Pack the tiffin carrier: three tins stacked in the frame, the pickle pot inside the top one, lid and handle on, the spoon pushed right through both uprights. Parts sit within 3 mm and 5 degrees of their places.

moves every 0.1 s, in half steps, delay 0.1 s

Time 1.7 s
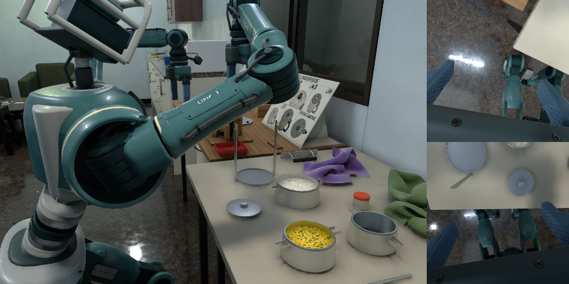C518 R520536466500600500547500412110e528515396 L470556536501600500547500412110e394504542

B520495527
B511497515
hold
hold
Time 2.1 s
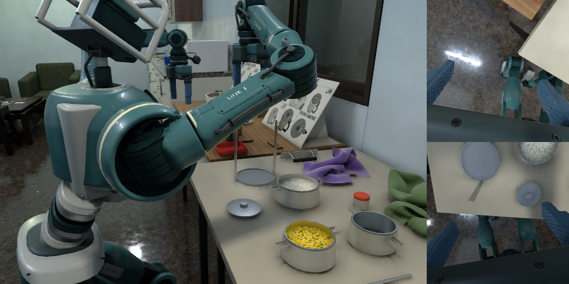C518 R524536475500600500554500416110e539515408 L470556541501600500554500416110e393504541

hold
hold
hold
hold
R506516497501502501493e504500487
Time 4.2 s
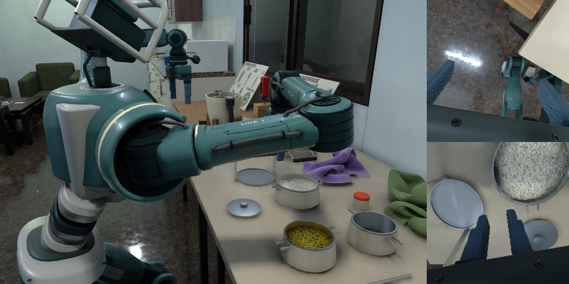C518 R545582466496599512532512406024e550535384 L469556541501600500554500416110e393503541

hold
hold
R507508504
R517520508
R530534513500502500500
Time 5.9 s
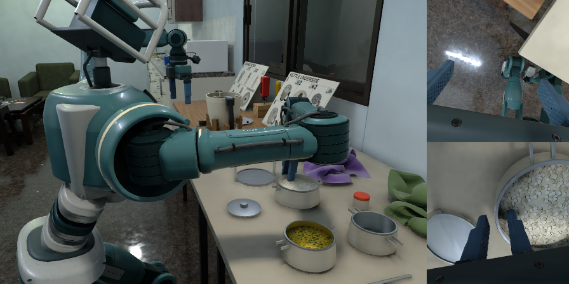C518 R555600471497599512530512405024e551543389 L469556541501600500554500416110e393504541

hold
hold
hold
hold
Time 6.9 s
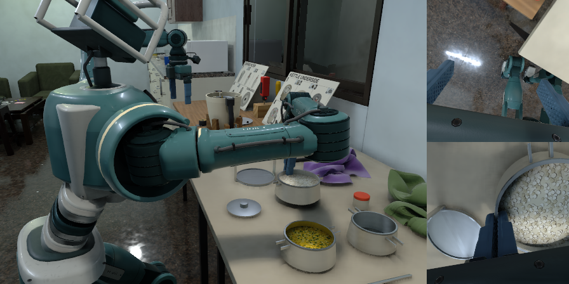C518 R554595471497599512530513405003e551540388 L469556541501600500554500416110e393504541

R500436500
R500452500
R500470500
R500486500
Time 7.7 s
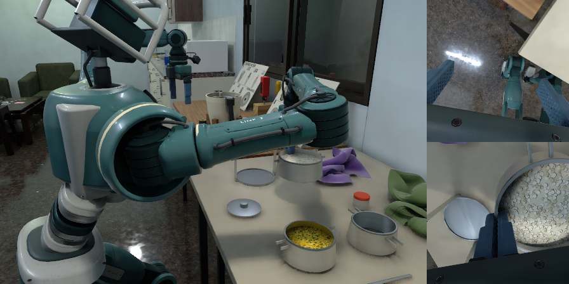C518 R554580471497599512530513405004e550534389 L469556541501600500554500416110e393504541

R489486500
R477470500
R459448502
R445430502
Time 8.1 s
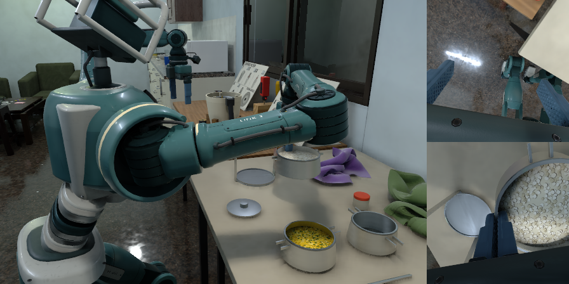C518 R552577471497599512530512405003e549533390 L469556541501600500554500416110e393504541

R436418502e486452509
R436416502e483448511
R438420500e482452516
R442426502497500500500
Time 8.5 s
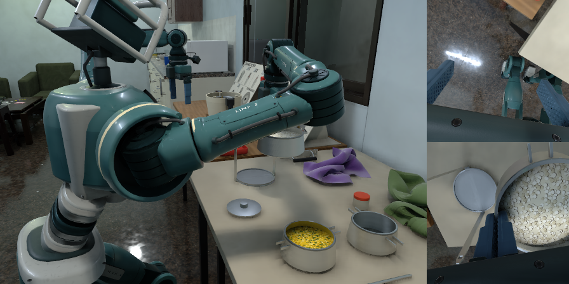C518 R539560472497599512530512405003e546523391 L469555541501600500554500416110e393503541

R456444502
R473464502
R489484500
hold
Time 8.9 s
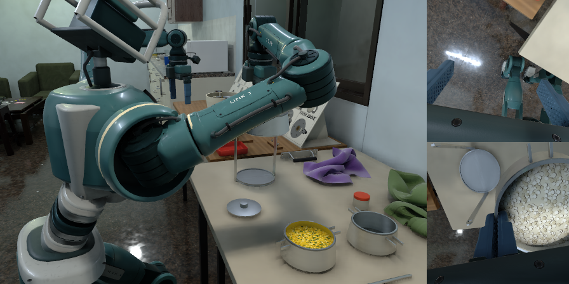C518 R529548472497599511530511405004e543516395 L469556541501600500554500416110e393504541

hold
R500498500
R500498503
R499498516
R500498534
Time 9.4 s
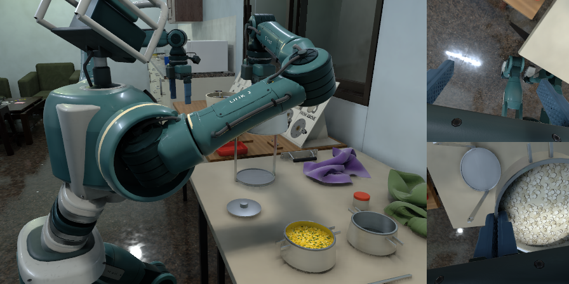C518 R529547472497599511530511405004e543516395 L469556541501600500554500416110e393504541

R500500559
R501500582
R499500598
R498502599
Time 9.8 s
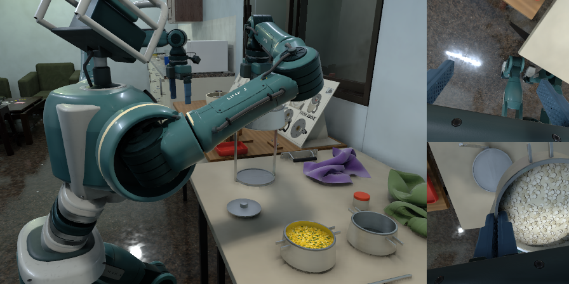C518 R529548485497599510530511405004e540516407 L469556541501600500554500416110e393503541

R499512589
R501526574501502496500
R500542545
R500556520
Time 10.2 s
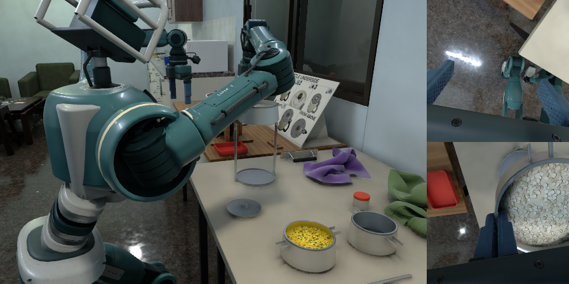C518 R528551504497599510529511405004e531517425 L469556541501600500554500416110e393503541

R501562504500500500500
R501564499e517524491
R500570497e516526493
R500574500e514532494
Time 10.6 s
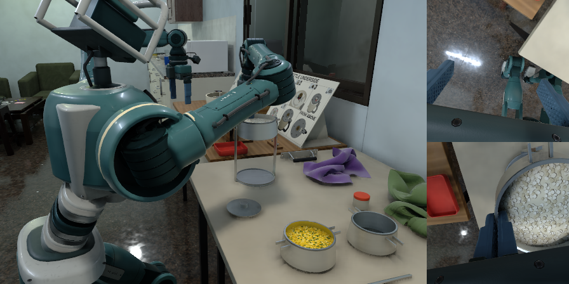C518 R528564507498599511529512405003e534523426 L469555541501600500554500416110e393503541

R500580500e514538497
R501582499e513538498
R501582499e510540501
R500576500e507536501
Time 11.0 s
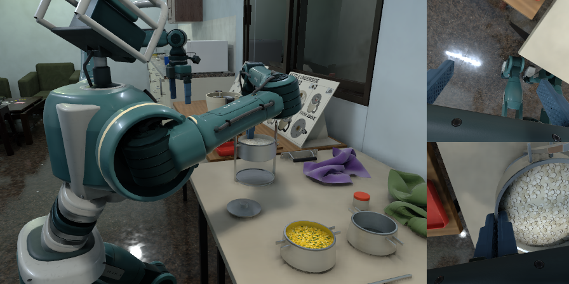C518 R528580507498599512529512405004e537531425 L469555541501600500554500416110e393503541

R499558499e504526501
R499536499e501516501
R499516499e500508500
R500504500e499500501
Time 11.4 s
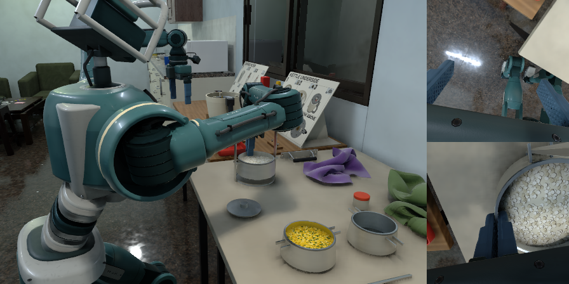C518 R528596507498599511529512405003e539538425 L469556541501600500554500416110e393503541

hold
hold
R499502499
R499508499
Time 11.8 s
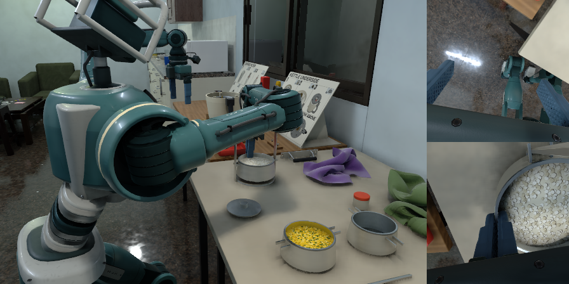C518 R528597507498599512529512405003e539538425 L469556541501600500554500416110e393503541

R499512499
R500510500
hold
R501500499
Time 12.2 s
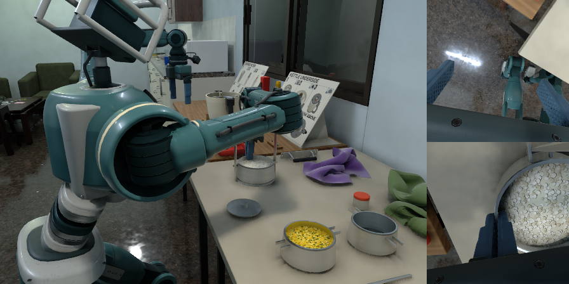C518 R528599507498599511529512405003e539539425 L469556541501600500554500416110e393503541

hold
R501500499499498499500
hold
hold
R500502500500500500515
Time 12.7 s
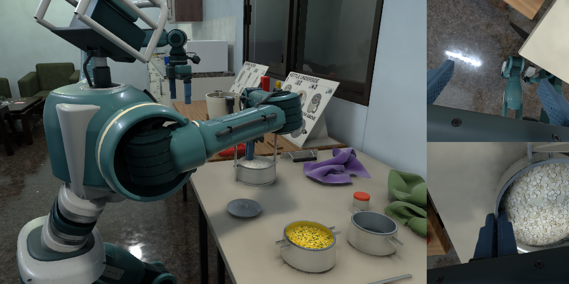C518 R528599507498599511530512405003e539539425 L469556541501600500554500416110e393503541

hold
hold
hold
hold
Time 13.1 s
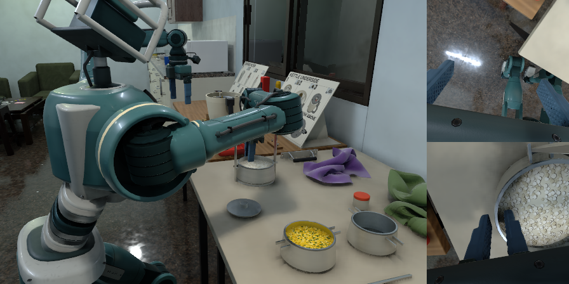C518 R528599507497599512530512405018e539540425 L469556541501600500554500416110e393503541

hold
R500484497
R500464492
R503450472
R504446448
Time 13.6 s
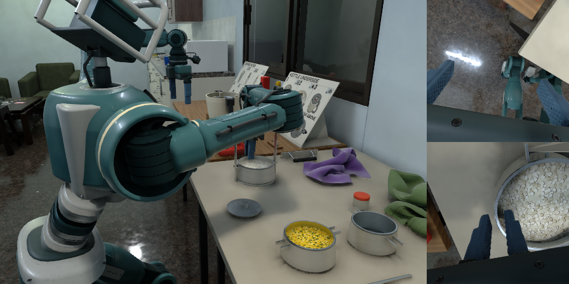C518 R528597506498599511530512405018e539538424 L469556541501600500554500416110e393503541

R505454421500498500500
R506466405500498500504
R506482397499498501500
R506492394499498501500
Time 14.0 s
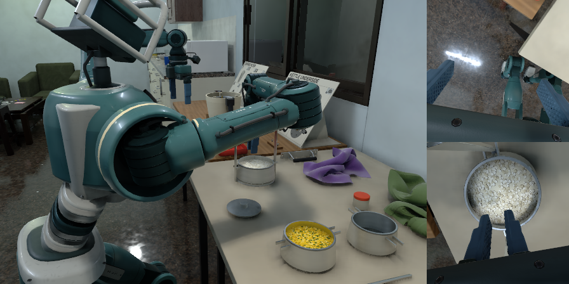C518 R529586493498599512531512406018e545532409 L469556541501600500554500416110e393504541

R506496391499498501500
R506498391499498501500e509498394
R506498391499498501500e502502393
R506498391499498501500e494506393
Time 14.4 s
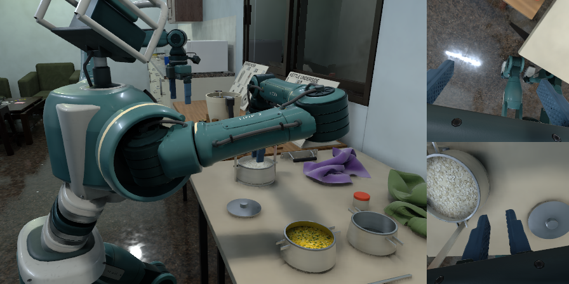C518 R531584470498599512532512406022e549531386 L469556541501600500554500416110e393504541

R508496392499498501500
R508496392499498501500
R506496394499496501500
R505498392
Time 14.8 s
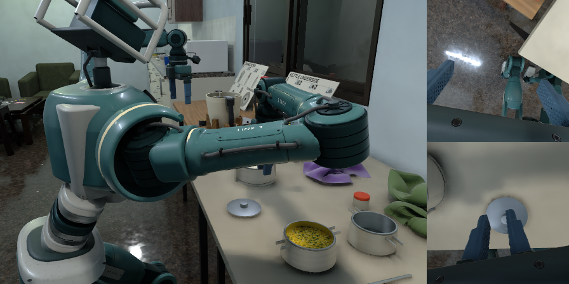C518 R533583443498599512533512407022e546534361 L469556541501600500554500416110e393504541

R508498392
R508496392499498501504
R508496398
R506494408500498500497
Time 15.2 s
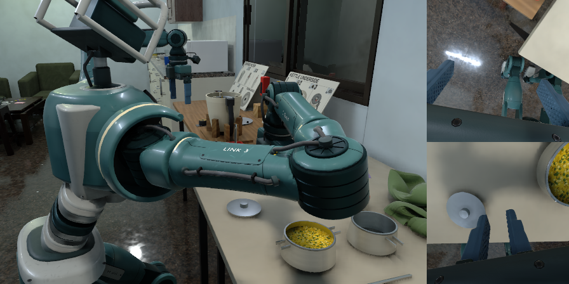C518 R535582419497599512535512407027e535540338 L469556541501600500554500416110e393504541

R504496431
R502498455497498500500
R503498480
hold
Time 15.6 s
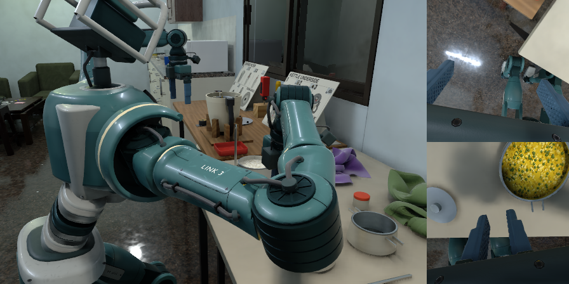C518 R536581404497599512536512408024e524545325 L469555541501600500554500416110e393504541

R500500500
hold
R501502499
R509510503
R518520507
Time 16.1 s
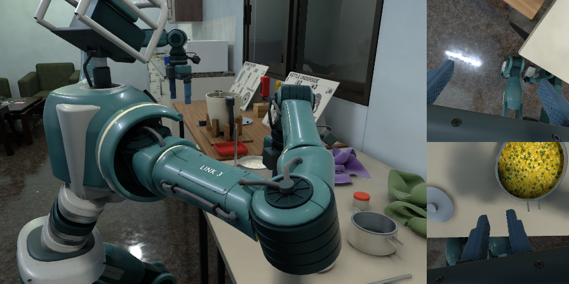C518 R536581403497599511537511408024e523545325 L469556541501600500554500416110e393504541

R533532510
R540542511
R534544511
R524540510
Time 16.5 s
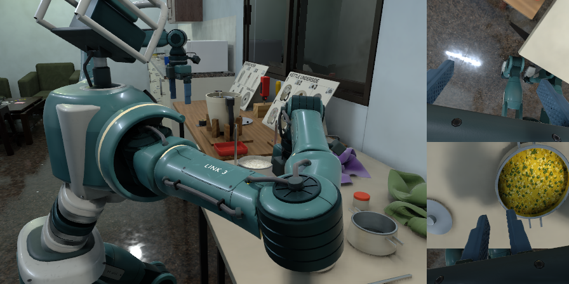C518 R543588405496599511536511408024e525545326 L469556541501600500554500416110e393504541

R516536507
R506532506
R500528503
R499524501
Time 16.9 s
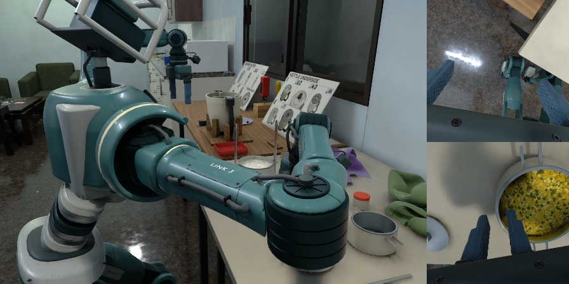C518 R546596407496599511537511408024e527546328 L469556541501600500554500416110e393504541

hold
R500504500
hold
R500500500500498500477
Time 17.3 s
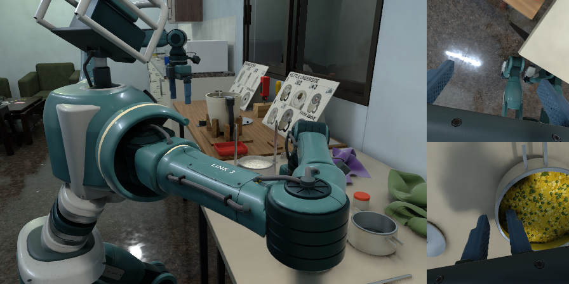C518 R546600407497599511537511408024e527547328 L469556541501600500554500416110e393504541

hold
hold
hold
hold
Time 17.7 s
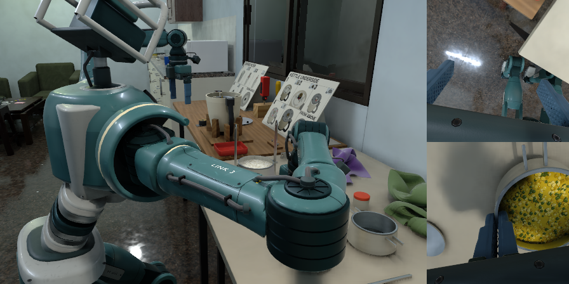C518 R546600407496599511537511408004e527547328 L469556541501600500554500416110e393504541

hold
R500494500
R500482500e499492501
R500464500e500486503
R500446500
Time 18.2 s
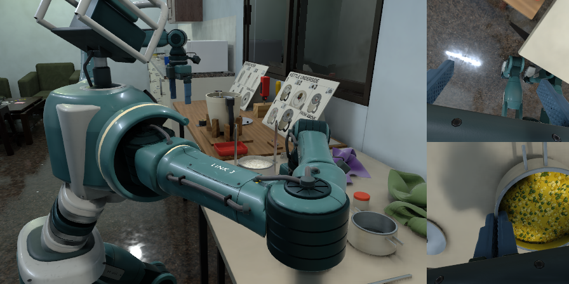C518 R546598407496599511537512408004e527546328 L469555541501600500554500416110e393503541

R500434500
R500432500
R500444500
R500462500
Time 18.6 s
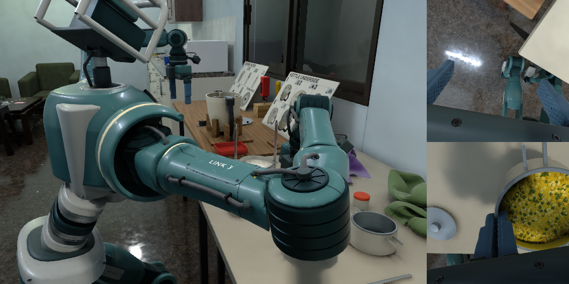C518 R546585407496599511537512408004e528544329 L469556541501600500554500416110e393503541

R501478501
hold
R500498500
hold
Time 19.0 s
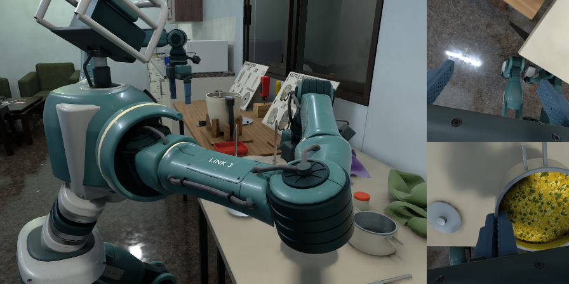C518 R546580407496599511537512408004e529542330 L469556541501600500554500416110e393503541

hold
R496492513499502499500
R490482530
R483470554
R478462571500502500500e541462558
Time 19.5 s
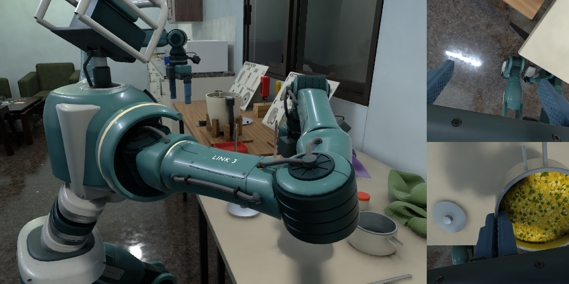C518 R545577412497599511536511407004e531541332 L469555541501600500554500416110e393503541

R475456582
R474454586500502500500
R472454588500502500500
R472454588500502500500
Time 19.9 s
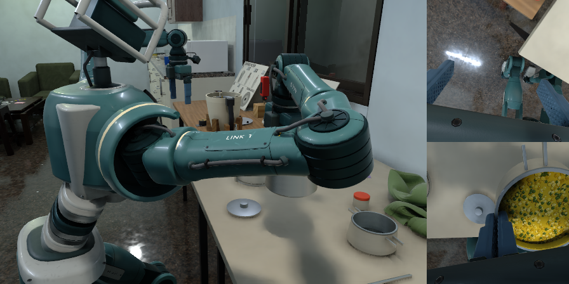C518 R539568430497599511535511407004e540532348 L469556541501600500554500416110e393503541

R472452588501502499500e519454589
R472454588501502499500e509450590
R472454588500502500500e504454590
R474454586500504500500e496458592
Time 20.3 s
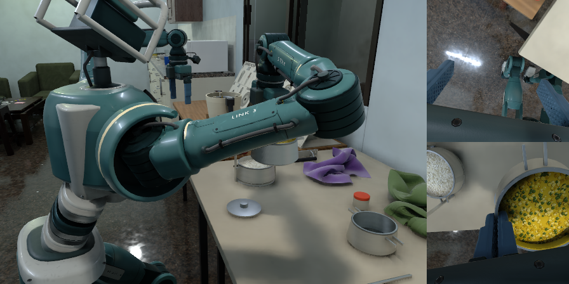C518 R532558450497599511533511406004e545522368 L469555541501600500554500416110e393503541

R475456582e491464586
R477460575e486468576
R482470555
R489480534499502499500
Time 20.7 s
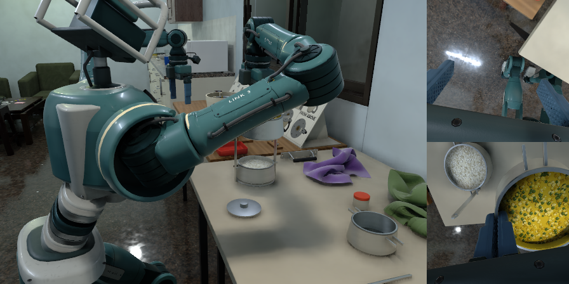C518 R526549467497599511532512406004e543514387 L469556541501600500554500416110e393503541

R496490516
hold
hold
hold
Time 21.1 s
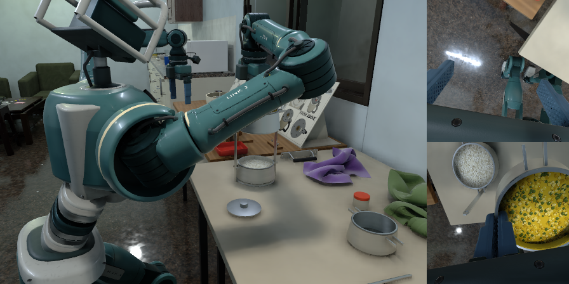C518 R525547470498599511531511406004e542512392 L469556541501600500554500416110e393503541

R499498499500500500500
R500498503
R502500516
R503500534
R505500561
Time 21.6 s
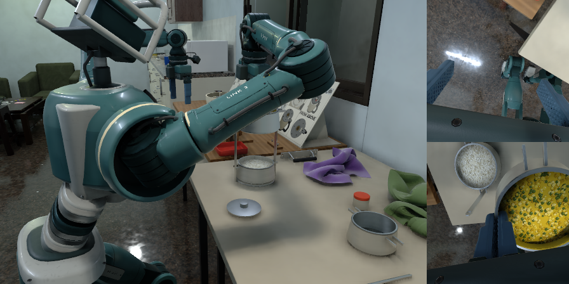C518 R525547472497599511531511406004e542512393 L469555541501600500554500416110e393503541

R508500583
R511500598
R511502600
R509512590501500499500
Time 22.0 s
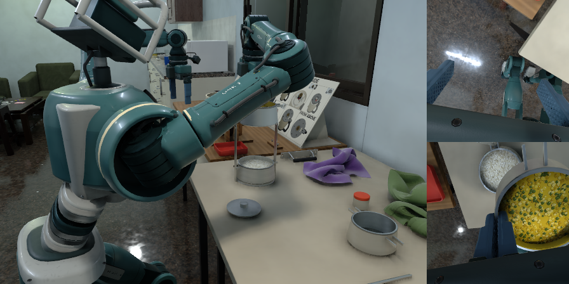C518 R527547491497599511531511406004e537512410 L469556541501600500554500416110e393503541

R506526573
R506542545
R503556520
R501564504e514522497
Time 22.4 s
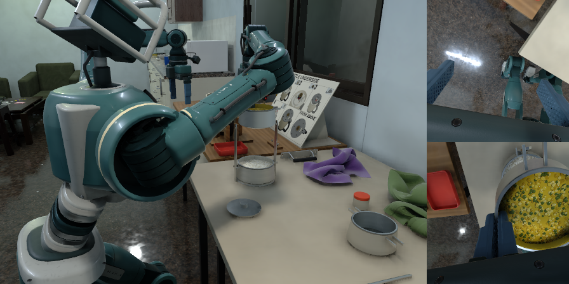C518 R528555505497599511531512406004e532516424 L469556541501600500554500416110e393503541

R501566501e514522494
R500568500
R500574500
R501574499
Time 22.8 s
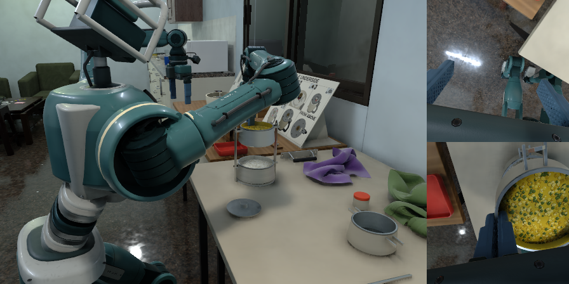C518 R528570505497599512531512406004e535522423 L469556541501600500554500416110e393503541

R499570499
R499552499
R501532499
R501520499
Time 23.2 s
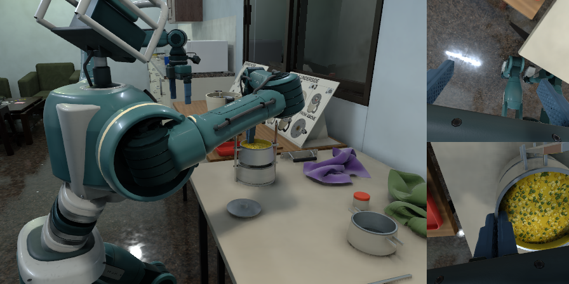C518 R528584505497599512531512406004e538529423 L469556541501600500554500416110e393503541

R500518500
R500510500
hold
hold
R499502499500500500515
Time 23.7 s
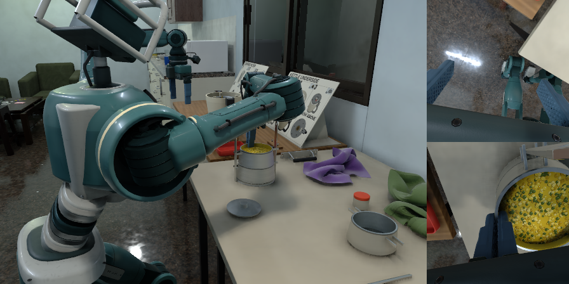C518 R528587505497599512531512406004e538531423 L469556541501600500554500416110e393503541

hold
hold
hold
hold
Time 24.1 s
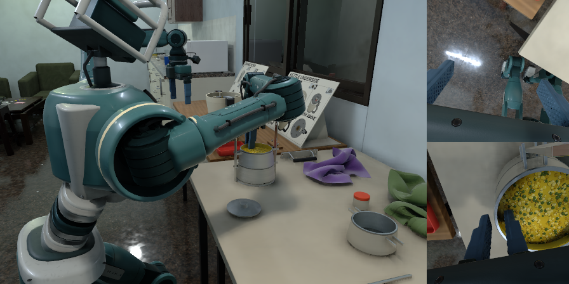C518 R528587505497599512531512406019e538531423 L469556541501600500554500416110e393503541

hold
R501484499
R504468493500502500500
R517462469499514501500
R528464443497526503500
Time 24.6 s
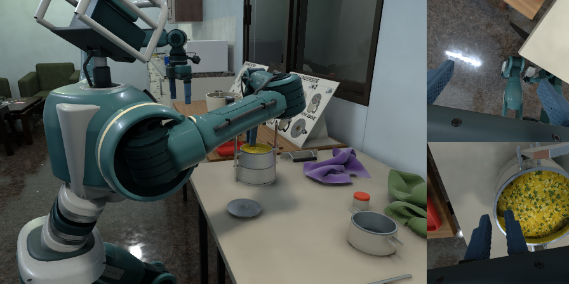C518 R529583504497599512529512405019e538530422 L469556541501600500554500416110e393503541

R539468423494538503500e524474433
R546474413493544504504e522474423
R547480409492548506500
R547484406492548506500
